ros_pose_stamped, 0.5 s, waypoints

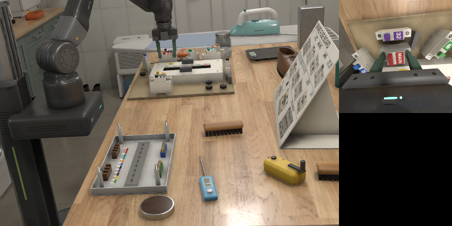R 413 415 929, 0 0 -100, 100 1 0, 57. Base. Camera 652 -1546 1460, -12 92 -38, 99 9 -10
pose: {position: {x: 0.4133, y: 0.4155, z: 0.9292}, orientation: {x: 0.704, y: 0.710, z: 0.001, w: 0.001}}
gripper: {position: 0.0574}
base: {forward: 0.0000, left: 0.0000, turn_left: 0.000}

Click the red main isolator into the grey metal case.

pose: {position: {x: 0.4131, y: 0.4156, z: 0.9292}, orientation: {x: 0.704, y: 0.710, z: 0.000, w: 0.001}}
gripper: {position: 0.0173}
base: {forward: 0.0000, left: 0.0001, turn_left: 0.000}
